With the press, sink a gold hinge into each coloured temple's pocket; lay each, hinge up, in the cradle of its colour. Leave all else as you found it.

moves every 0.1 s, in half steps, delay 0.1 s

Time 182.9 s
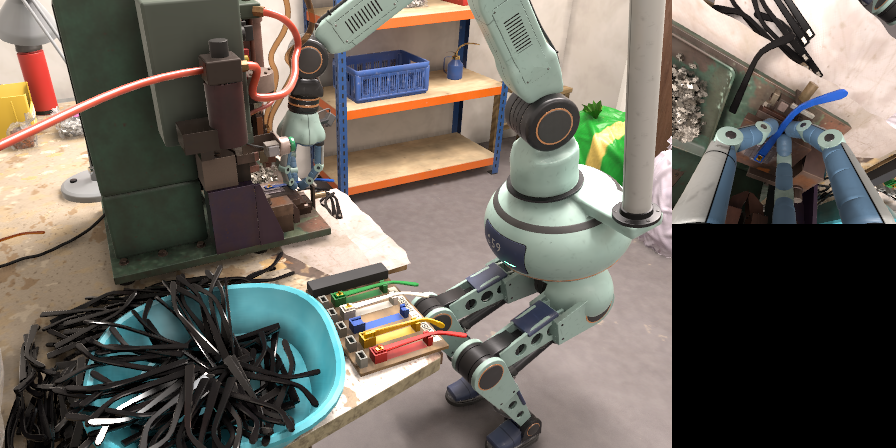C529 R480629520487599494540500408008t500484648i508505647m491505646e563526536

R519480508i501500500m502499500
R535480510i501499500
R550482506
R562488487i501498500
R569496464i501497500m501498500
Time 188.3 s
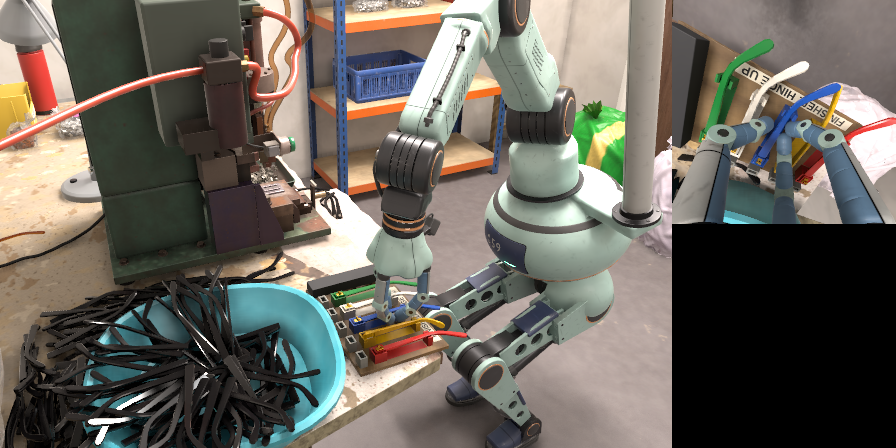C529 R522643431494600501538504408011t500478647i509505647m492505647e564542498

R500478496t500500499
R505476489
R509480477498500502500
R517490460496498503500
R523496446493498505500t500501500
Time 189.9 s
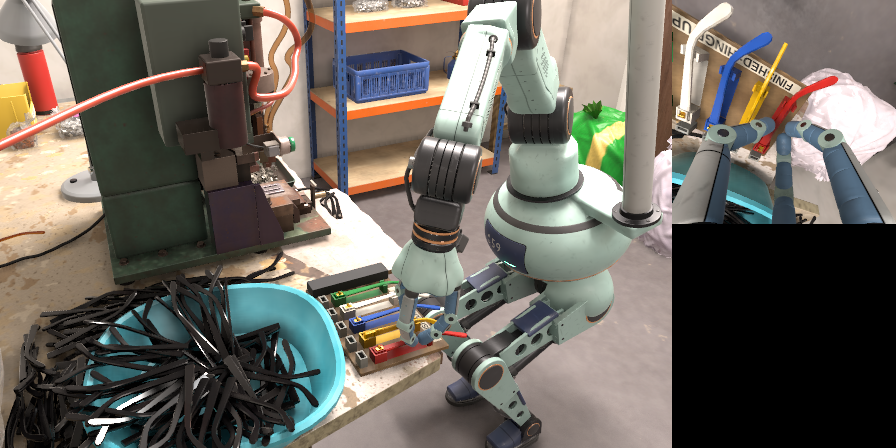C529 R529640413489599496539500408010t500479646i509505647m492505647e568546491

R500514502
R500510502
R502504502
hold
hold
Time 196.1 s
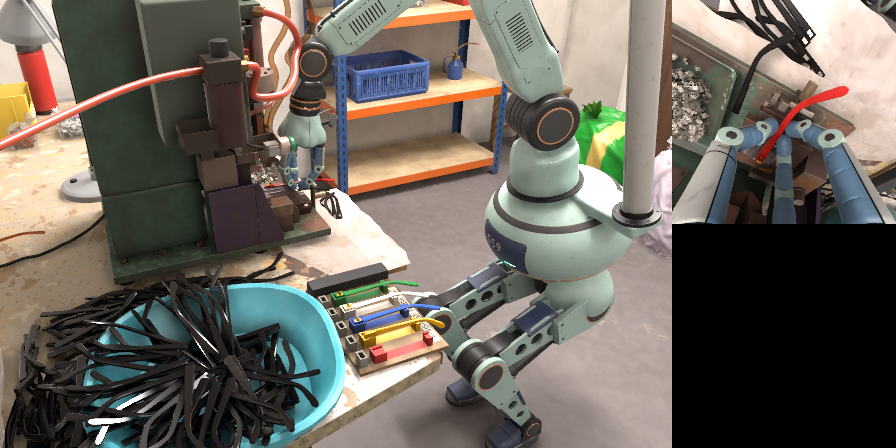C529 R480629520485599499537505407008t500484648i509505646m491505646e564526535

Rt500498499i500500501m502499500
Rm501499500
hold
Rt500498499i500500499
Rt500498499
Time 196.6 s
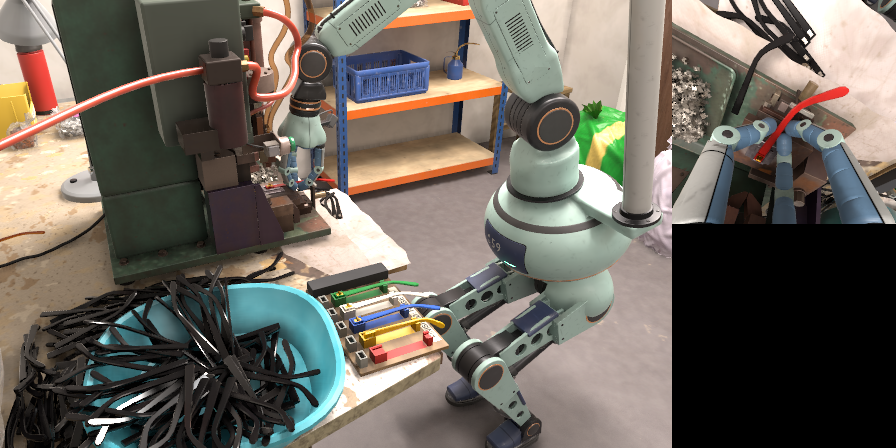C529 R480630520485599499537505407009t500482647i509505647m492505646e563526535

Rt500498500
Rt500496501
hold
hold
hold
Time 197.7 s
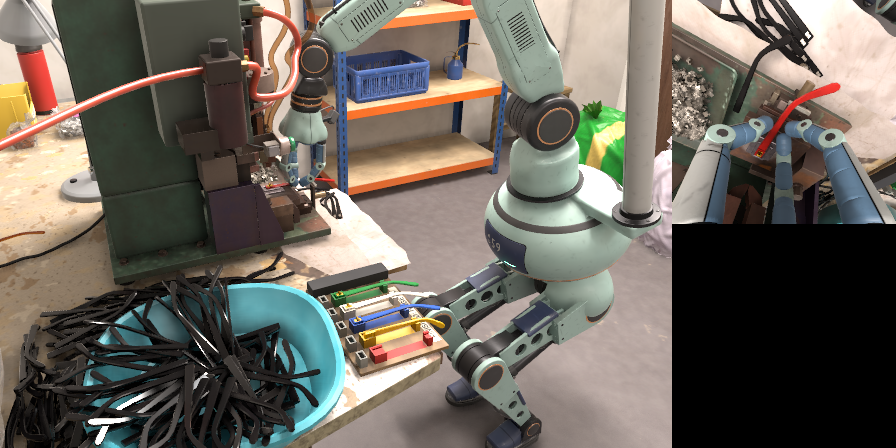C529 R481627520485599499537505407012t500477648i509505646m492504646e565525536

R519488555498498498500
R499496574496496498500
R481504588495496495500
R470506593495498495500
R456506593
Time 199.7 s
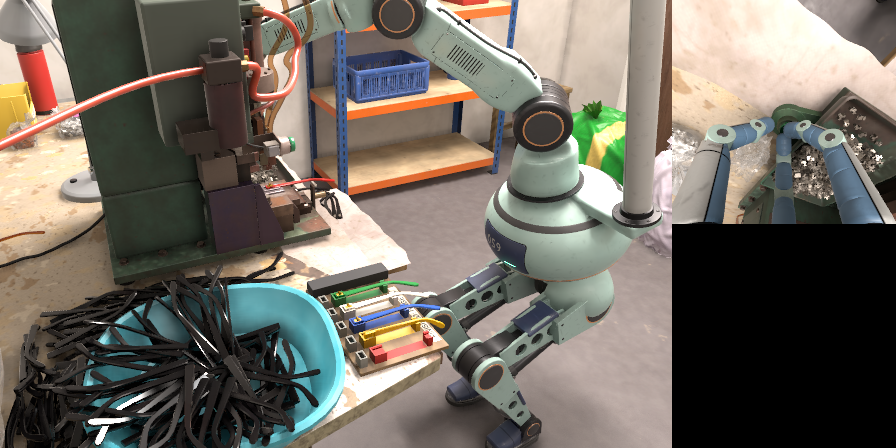C529 R444638573488599494540500408009t500479647i507504645m492504646e532552557

R500514500i499500500
R500508500
R500494500i500501501
R500478500i501502501
R500474500
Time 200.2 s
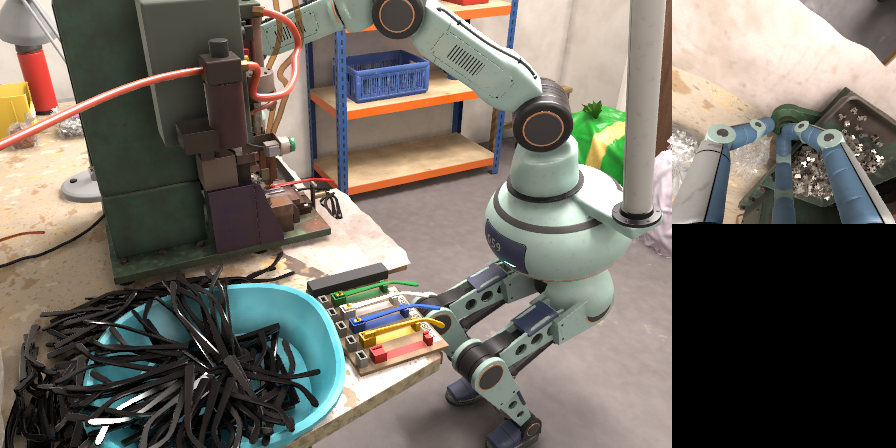C529 R444637573488599494540499408008t500479647i506503644m492504645e532552557

R502474500i502501501
R502484500
R500494500i501500501
hold
hold
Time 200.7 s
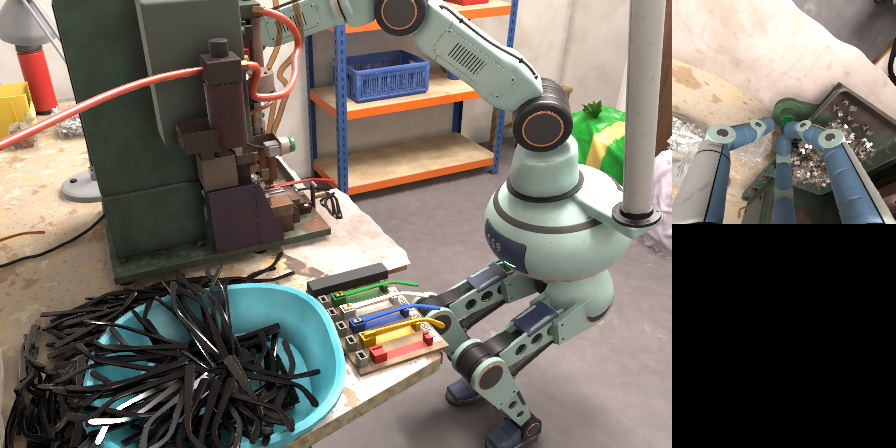C529 R444633573488599494540500408010t500479647i508505646m492504646e533550557

R512496497i501500501
R529492493
R550486486
R567480480
R574478475
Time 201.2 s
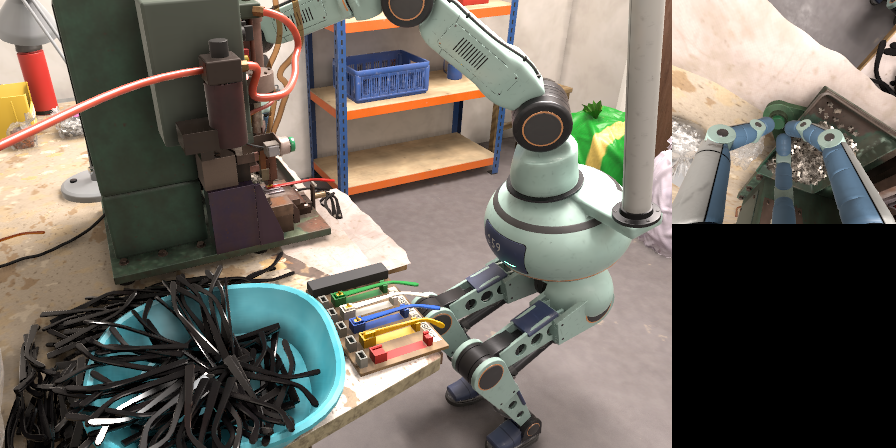C529 R450631572488599494540500408011t500479647i509505647m492504646e538544555

R575480467
R566486454
R560490439
R553492432
R549494427
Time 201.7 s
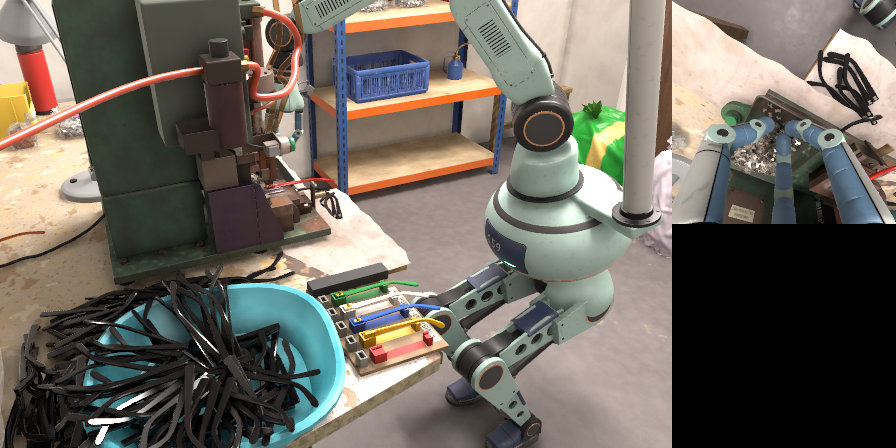C529 R468627561487599494540500408011t500479647i509505647m492504646e554530548

R547494427
R547494425
R539496430
R530496435
R520496438
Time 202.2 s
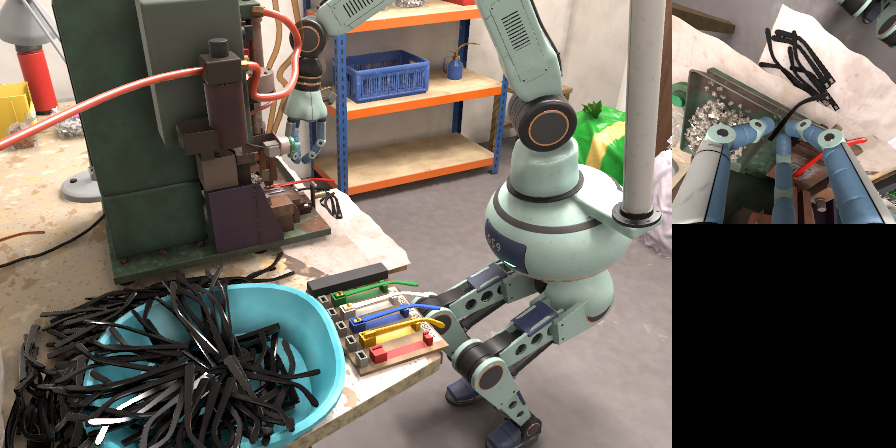C529 R481625541488599495540500408011t500479647i509505647m492504646e566524541

R513498441
R509498445
R506498448
R505498462
R503500474
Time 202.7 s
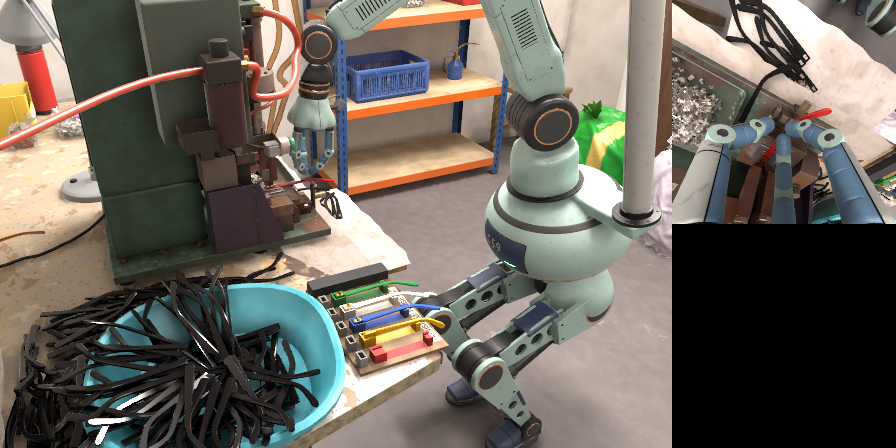C529 R485624526488599495540500408011t500479647i509505647m492504646e569522538

R501500488
hold
hold
Rm500500501
hold
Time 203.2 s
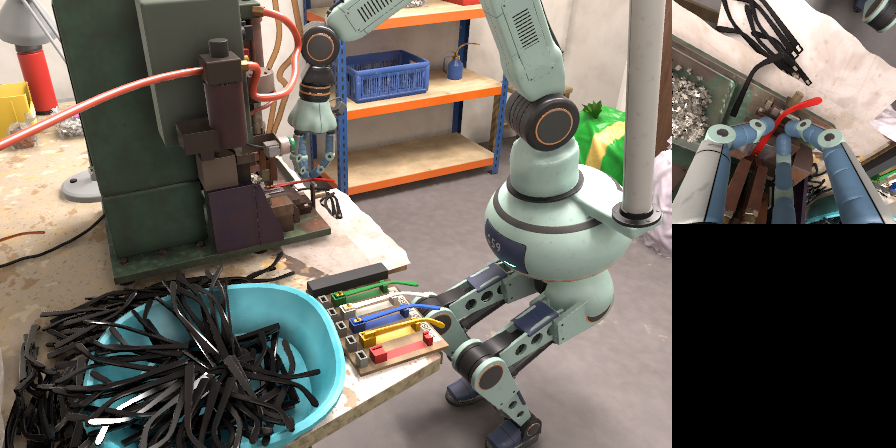C529 R486624522488599494540500408011t500479647i509505647m492504646e569523538

hold
hold
hold
hold
hold
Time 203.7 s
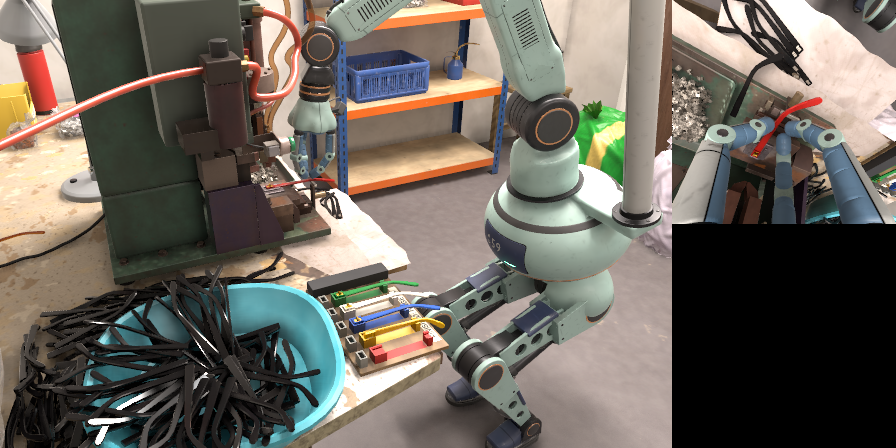C529 R485624522488599494540500408011t500479647i509505647m491504647e569523538

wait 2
R487506494
R475512489
R475516487
R481518492
R489518495
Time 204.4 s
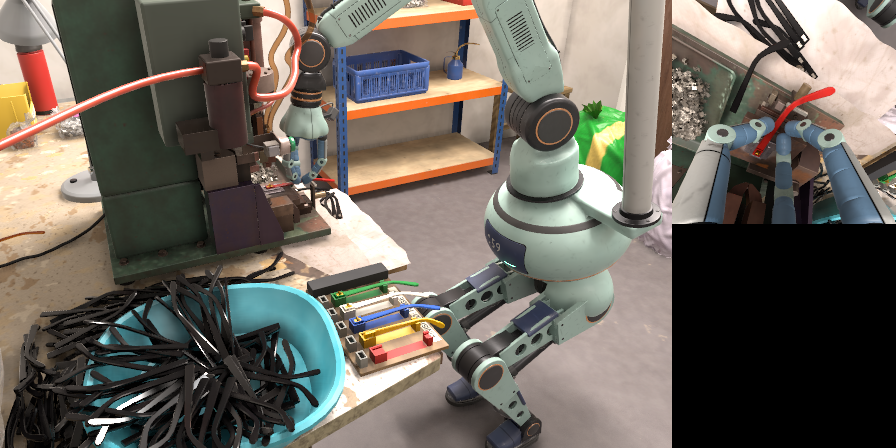C529 R481627520488599494540500408011t500479647i509505647m491504647e565525537

R494516497
R496508501
Rm500501500
R498500502m498501500
hold
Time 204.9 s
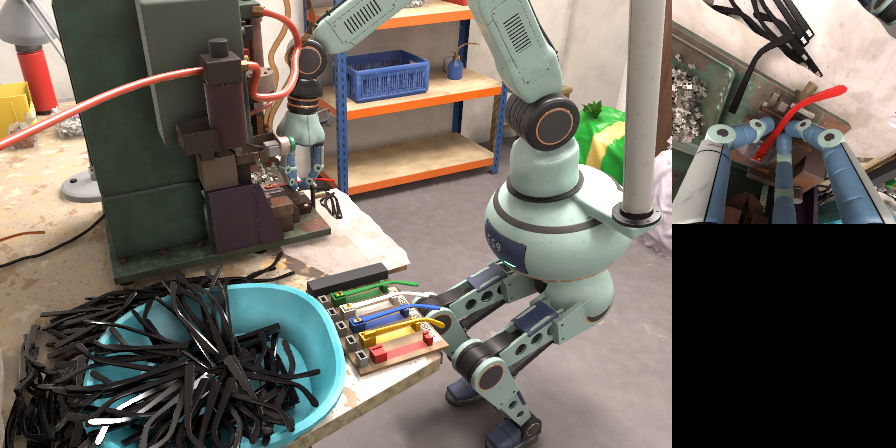C529 R480629520488599494540500408010t500479647i509505647m493505646e562526536

hold
Rt500502501m497501501
Rt500503500m497500501
Rm498500501
Rt500503500m499499501
Rt500503500
Rm500498500
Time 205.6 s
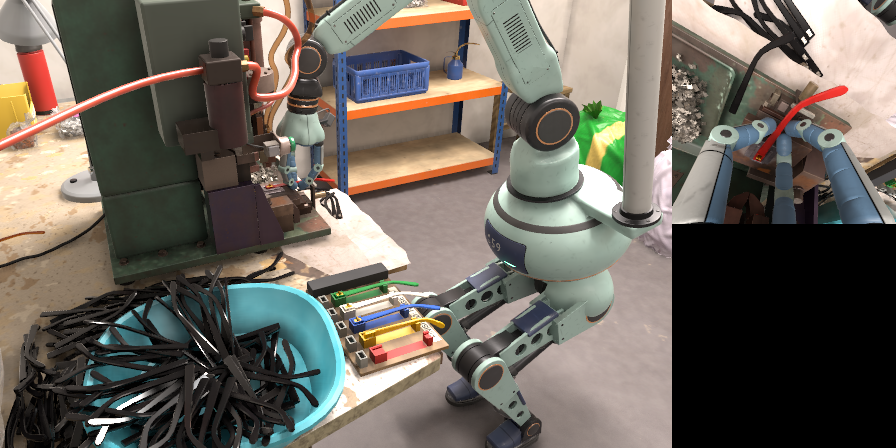C529 R480629520488599494540500408009t500481647i509505647m492505646e562526536

Rt500503500m499498501
R500502500i499500500
Ri499500499m499499501
Rm498499500
hold
Ri500499500
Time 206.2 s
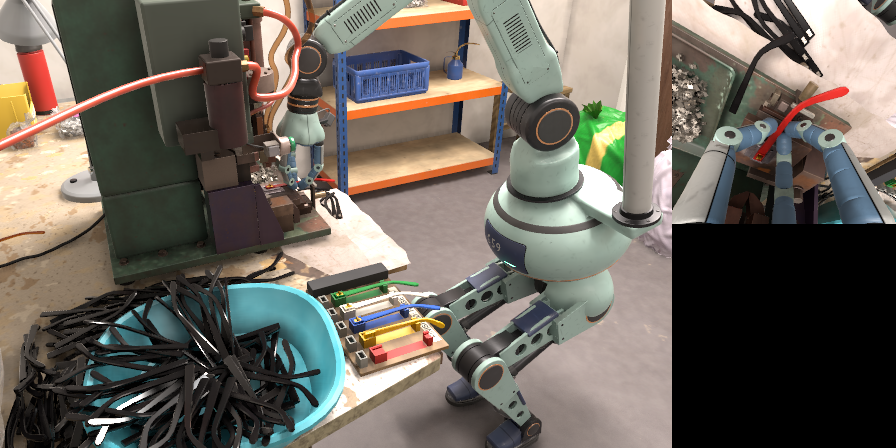C529 R480629520488599494540500408008t500483648i508505646m492505647e563526536

Rm497500500
R500498500i500498500
R502492500
R510486503
R521480509i500498500m501498500
R539480509
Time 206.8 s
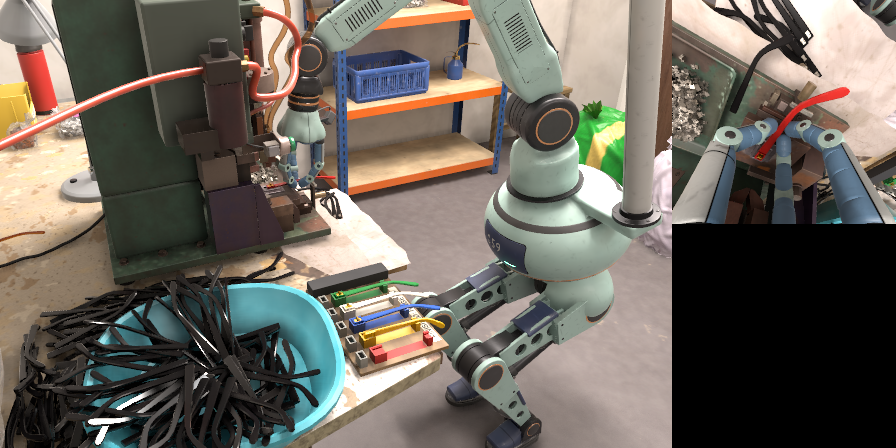C529 R481628520488599494540500408009t500483648i508505647m490505646e564525536

R554482505
R566488484
R570496458500500500500
R565500429
R555502414
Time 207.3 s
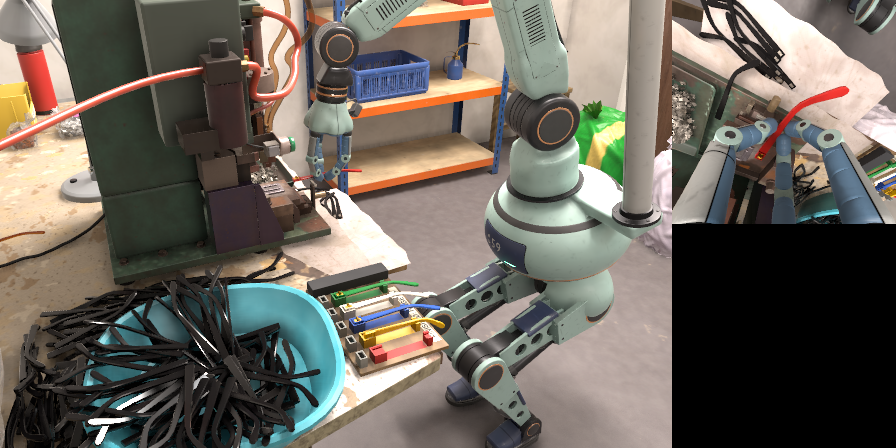C529 R495624517487599494540500408009t500483648i508505647m491505647e577519538

R548502403
R547502399
R544502401
R545504399
R541506398
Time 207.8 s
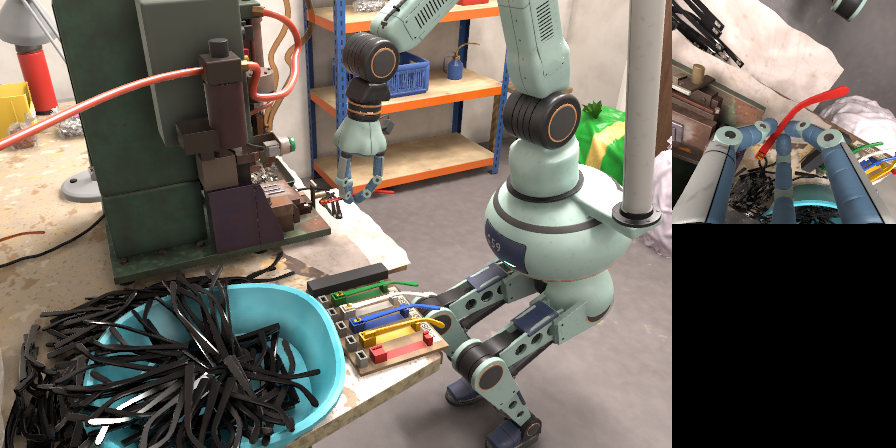C529 R509625492487599495539501408009t500483648i509505647m491505647e580519536

R537510396
R531512397
R529514395
R529516395
R529516395
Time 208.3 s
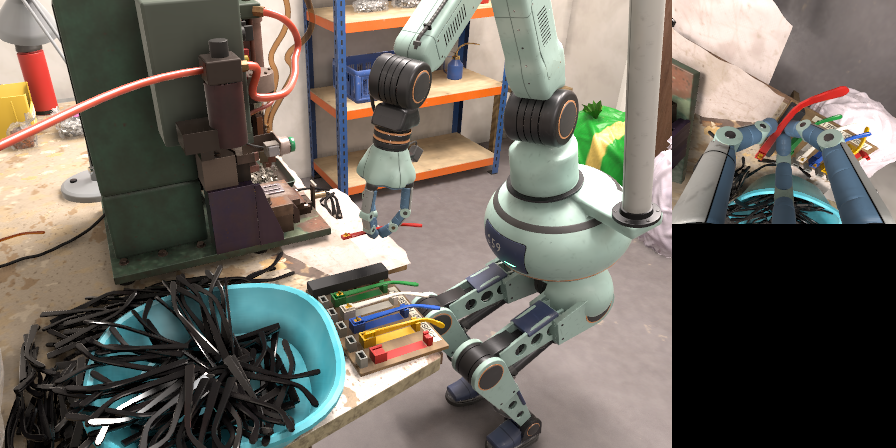C529 R519627464488599495539501408009t500483648i509505647m491505647e575523526

R529514395
R529514397498500498500
R529516395
R529516395
R526518400
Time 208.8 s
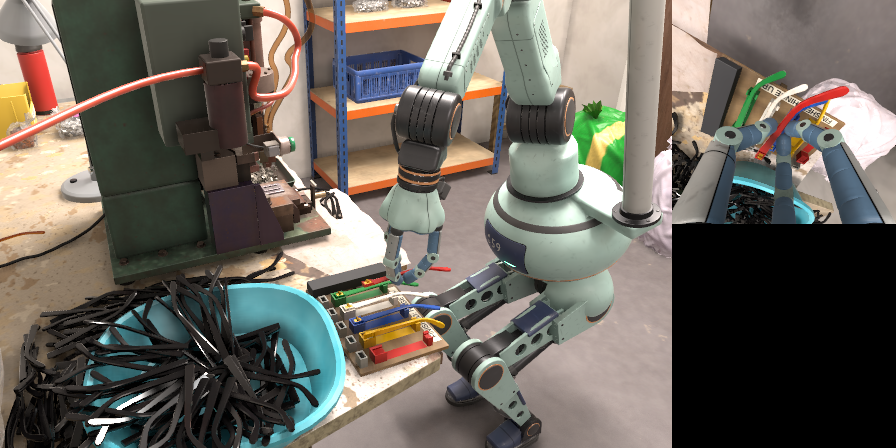C529 R527631436489599495539500408009t500483648i509505647m491505647e570532508

R519520412
R506524436
R497528461
R490524481
R491516493
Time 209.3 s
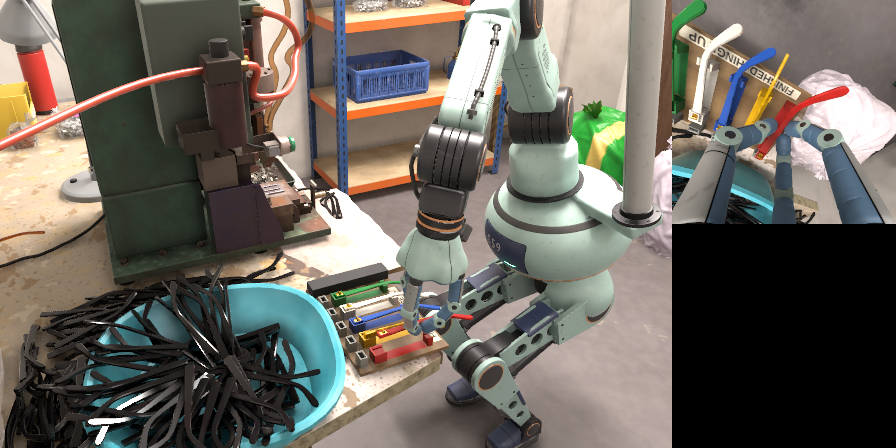C529 R530637415489599495540500408009t500483648i509505647m491505647e569544493

R494508499
R498504500
hold
hold
R502504500503500504500
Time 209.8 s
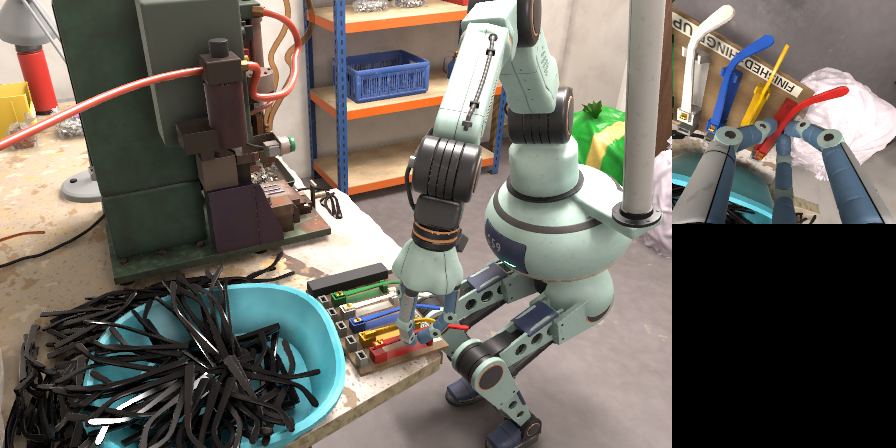C529 R529640414489599495540500408009t500483648i509505647m491505647e568545491

R502510500505498505500
R502514498506498501500
R500512498504500497500
R498510500505500495500
R498508502505500493500
